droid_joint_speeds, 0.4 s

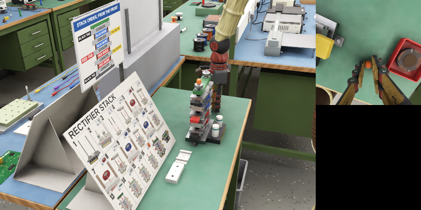R joints 41 46 42 73 0 20 131, 456 -372 24, -1 0 -100, 13 -99 0, 18. Torso joints 425. Camera 665 861 703, 3 -88 -48, -100 -2 -2

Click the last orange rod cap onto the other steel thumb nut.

[0.00, 0.00, 0.00, 0.00, 0.00, 0.00, 0.00, 1.00, 0.000]
